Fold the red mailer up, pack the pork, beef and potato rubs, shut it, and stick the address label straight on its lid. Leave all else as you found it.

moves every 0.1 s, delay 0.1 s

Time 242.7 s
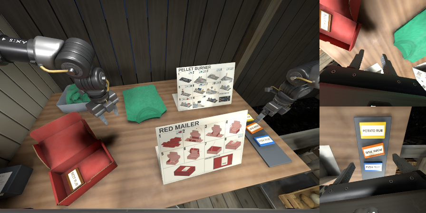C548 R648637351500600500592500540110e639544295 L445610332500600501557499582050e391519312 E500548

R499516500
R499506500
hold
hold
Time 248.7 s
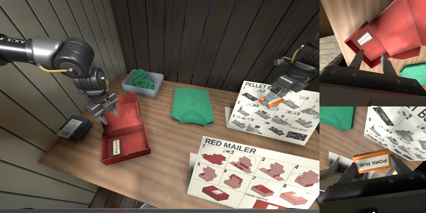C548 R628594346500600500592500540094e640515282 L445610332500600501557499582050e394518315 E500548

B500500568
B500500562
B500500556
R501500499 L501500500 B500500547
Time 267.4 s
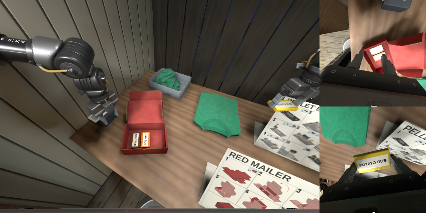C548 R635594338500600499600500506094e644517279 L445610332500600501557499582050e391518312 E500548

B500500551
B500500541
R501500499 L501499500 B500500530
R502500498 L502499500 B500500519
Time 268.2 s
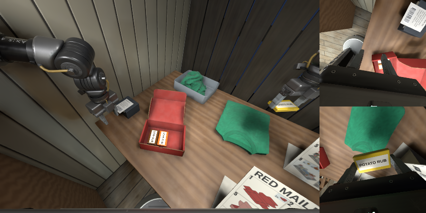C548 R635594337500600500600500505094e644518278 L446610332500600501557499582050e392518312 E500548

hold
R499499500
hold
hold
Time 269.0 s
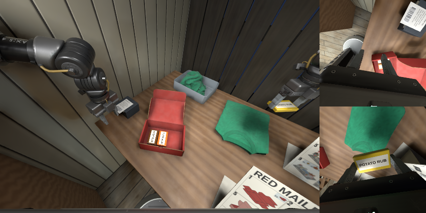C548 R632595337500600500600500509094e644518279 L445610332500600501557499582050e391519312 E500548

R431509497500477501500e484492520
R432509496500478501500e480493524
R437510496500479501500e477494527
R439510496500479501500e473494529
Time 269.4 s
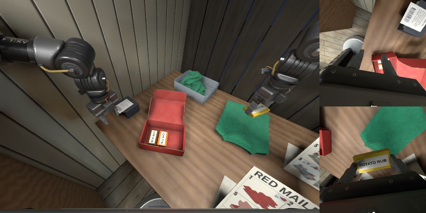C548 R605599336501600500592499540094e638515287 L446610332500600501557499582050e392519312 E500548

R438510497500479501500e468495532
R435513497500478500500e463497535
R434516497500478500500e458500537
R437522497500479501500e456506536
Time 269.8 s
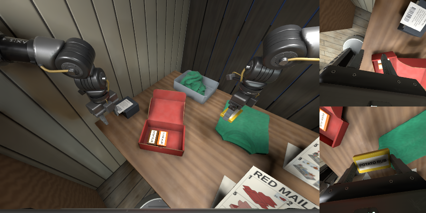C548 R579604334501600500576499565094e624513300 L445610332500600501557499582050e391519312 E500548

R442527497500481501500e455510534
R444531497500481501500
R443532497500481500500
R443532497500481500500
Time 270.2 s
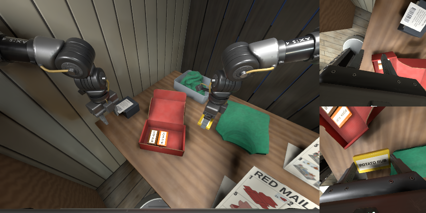C548 R554615333500600500554500584094e605517315 L446610332500600501557499582050e392518312 E500548

R443531497500481501500
R446531497500482501500e448523519
R452533497500483500500e449523515
R467543498501488500500e461533512
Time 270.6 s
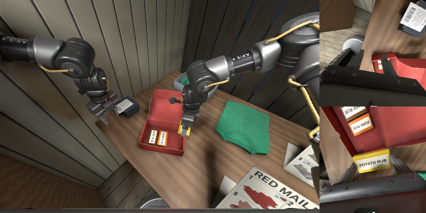C548 R531628332500600500529500596094e583527325 L446610332500600501557499582050e392518312 E500548

R483553499e476541509
R495559500500499501500e486546506
R501557501e492544504 Le501500500
R503542501
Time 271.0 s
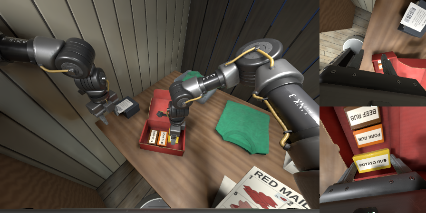C548 R521649331500600500518500598094e570543330 L446610332500600501557499582050e392518312 E500548

R501525500501500500500
R500512499
R500506499
R501502500
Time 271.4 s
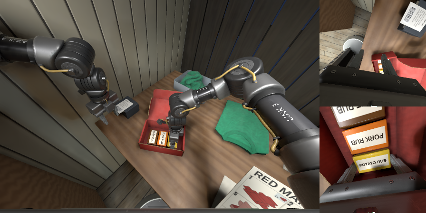C548 R521662331500600500518500598094e568553330 L446610332500600501557499582050e392518312 E500548

hold
hold
R501500500500500500510
hold
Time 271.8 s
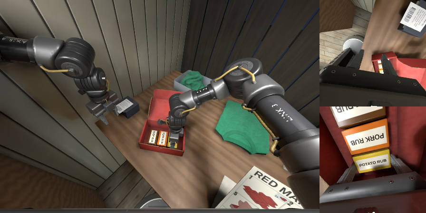C548 R521663331500600500518500598094e568554330 L446610332500600501557499582050e392518312 E500548

hold
hold
R500488500
R500466500
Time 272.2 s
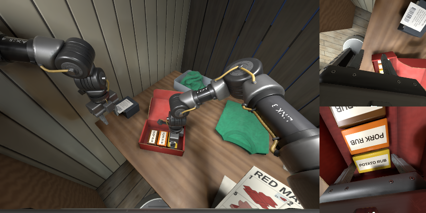C548 R521663331500600500518500598104e568554330 L446610332500600501557499582050e392518312 E500548

R500450501
R500447501e507457497
R499450505501500500500e503458495
R496453513503500499500
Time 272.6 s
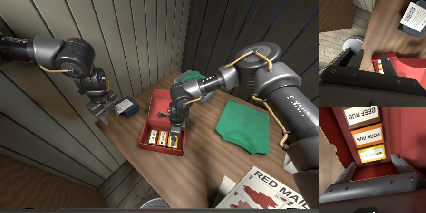C548 R521646332500600500518500598104e571540329 L446610332500600501557499582050e392519312 E500548

R495454521504500499500
R493453527505500499500
R493452530505500499500
R493454530505500499500e491467489
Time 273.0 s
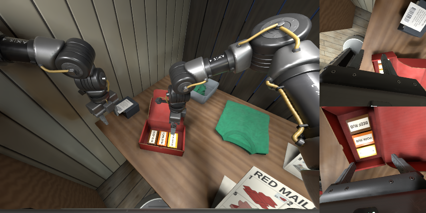C548 R519626340501600506518494598104e571525326 L446610332500600501557499582050e392519312 E500548

R497462535505500499500
R502477541505500499500
R506491547505500499500
R509499550505500499500
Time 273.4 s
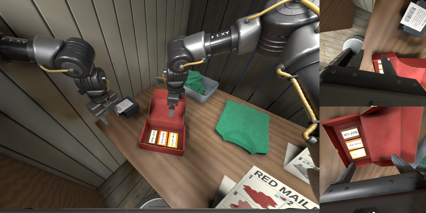C548 R518610355502599513518487598104e568515324 L446609332500600501557499582050e392518313 E500548

R509504550504500499500
R509509547503500499500e485514505
R506522536500500500500e484523507
R503540519496500501500e486534509
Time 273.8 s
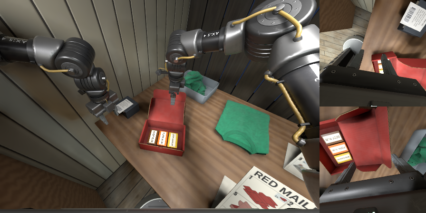C548 R521611375503598518518482597104e562520325 L446610332500600501557499582050e392518312 E500548

R502551507493500502500e488543510
R501549503492500502500e490545508
R501538501494500501500
R500524500497500501500
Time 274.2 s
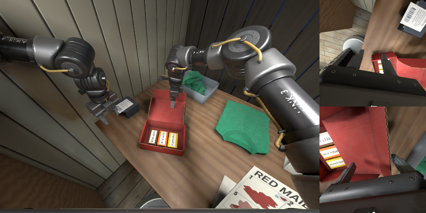C548 R522629380502600509518491598104e557536328 L446610332500600501557499582050e392518312 E500548

R500510499499500500500
R500503499
R500500500500500500500
hold
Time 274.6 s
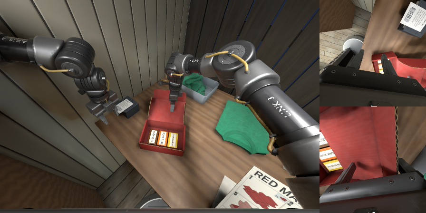C548 R522635380501600505518494598104e555542329 L446610332500600501557499582050e392518312 E500548

hold
hold
hold
R497497483497500500506
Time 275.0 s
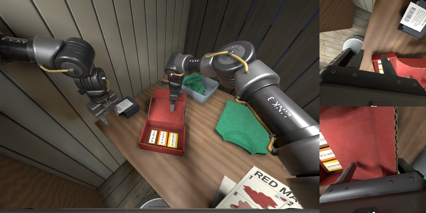C548 R522636380501600505518495598104e555542329 L446610332500600501557499582050e392518312 E500548

R494493468495500501500
R495482468496500501500
R496472473
R496468475
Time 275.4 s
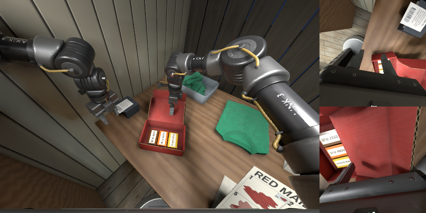C548 R521632371500600501518499598110e560537329 L446610332500600501557499582050e392518312 E500548

R495470473
R494474470
R494478467e511479495 L501502502500499500500
R494482464 L509510516499495497500
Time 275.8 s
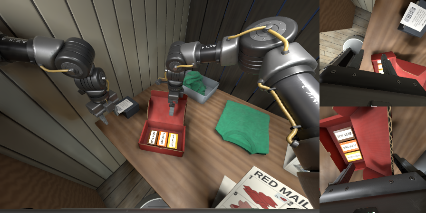C548 R519620360500600501518499598110e566528327 L446610332500600501557499582050e392518312 E500548

R494485463 L517520531498491495500
R493491462 L520526539497489494500
R493496463 L521527540497489493500
R494504465 L521526540497488493500
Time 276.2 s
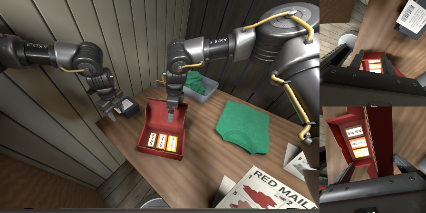C548 R515613342500600501518499598110e570522325 L452618345507600497546499589050e398529319 E500548

R494510468 L521525539498488493500
R494515471e494507502 L522525539498488493500
R495517475 L522526540498489493500
R496517478497500500500 L524527539498489494500
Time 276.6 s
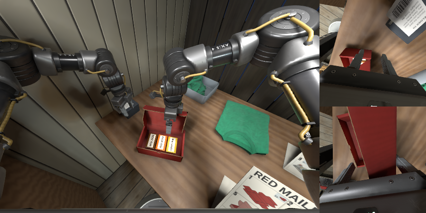C548 R513617331500600501518499598110e569523326 L460627359517598495532499595050e405537324 E500548

R497516480495500501500 L528527534498489494500
R497515483494500501500 L536525520499492496500e536523509
R498513485493500501500 L542523506e537517507
R498512486493500502500 L546521497
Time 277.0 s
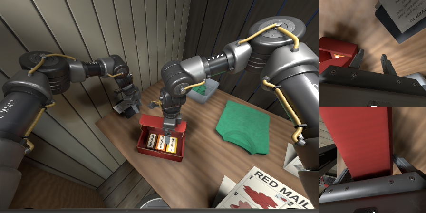C548 R512623322499600496518504598110e568529327 L471638372525597495518501598050e420548328 E500548

R499510488493500502500 L547520494
R499506493495500501500 L547517492
L548514490
L548509488
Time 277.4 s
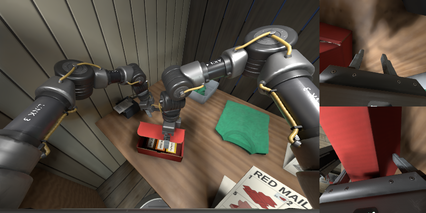C548 R511626319497599490518510598110e568532328 L493648370525597495518500598050e440557330 E500548

L548506486
L545504487
L540503488
L527502492
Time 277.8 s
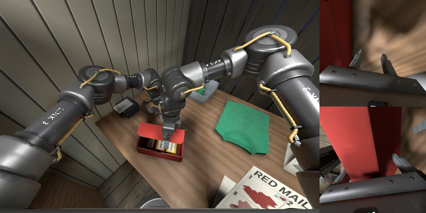C548 R511626319497600491518509598110e568532328 L511650365525597495518500598050e451559328 E500548

L516501496
hold
L502500499
hold
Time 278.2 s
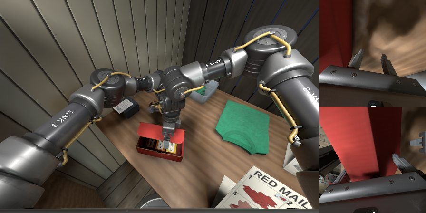C548 R511626319497600491518509598110e568532328 L519651363525597496518500598050e458560327 E500548

hold
hold
R500505497497500500500 L480489503499501497500
R500505497498500499500 L460477505499502495500e446480511
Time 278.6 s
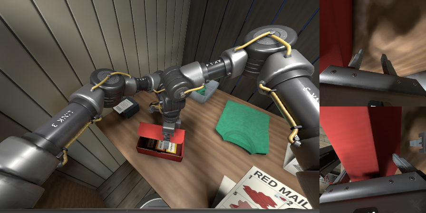C548 R511627319497600491518509598110e568532328 L519650362525597495518500598050e458560327 E500548

R499506497499500499500 L450470506499502494500
R499505498500501499500 L455469500498502494500
R499505499500501499500 L469465490498502494500
R500505500500501499500 L483462478499501495500
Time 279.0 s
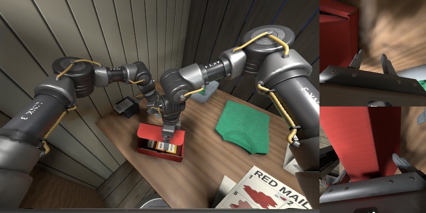C548 R511627318499600495519505598110e567532328 L500638363533594493520500598050e435552330 E500548

R500504500501501500500 L489457470499500495500
R500504500502501499500 L490458467498500496500
R500504500502501499500 L490471466498500497500
R500503500502501499500 L491486465499500497500
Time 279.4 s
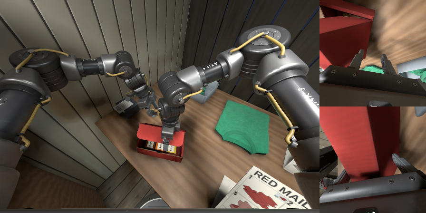C548 R510629318500600500520500598110e565533328 L495620349540591492521499598050e413543327 E500548

R500502500503501499500 L494498474e480500495
R500501500503501499500 L497504485
R499499499504500499500 L498507492
R498496497503500499500 L499509493
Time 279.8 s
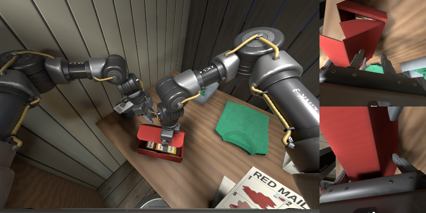C548 R510630318501600504521496598110e563533328 L493621341542591492521499598050e408545325 E500548

R497492492500500500500 L499508494
R497490488495500501500 L499508493
R497491486491500502500 L499507494
R497493488489500503500 L499507494
